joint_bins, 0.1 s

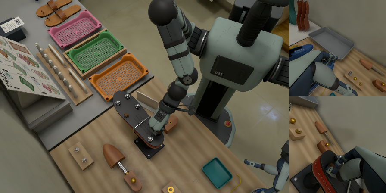R joints 152 15 36 135 51 11 27, 452 -174 185, 8 -4 -100, 96 -27 9, 3, tips 24 27 104, 13 48 105, 5 38 52, -9 36 46. L joints 145 50 65 111 57 -8 36, 529 155 355, 24 -75 -61, -78 -52 33, 81, tips 13 10 103, 18 -89 104, 3 -89 105, -11 -90 102. Torso joints 675. Base. Camera 775 -75 1093, -43 -21 -88, -43 90 0

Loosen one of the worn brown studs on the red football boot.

128 128 128 129 128 129 127 0 128 128 128 128 128 128 128 128 128 128 128 128 128 128 128 128 128 128 128 255 128 128 128 128 128 128 128 128 128 128 128 128 128 128 128 128
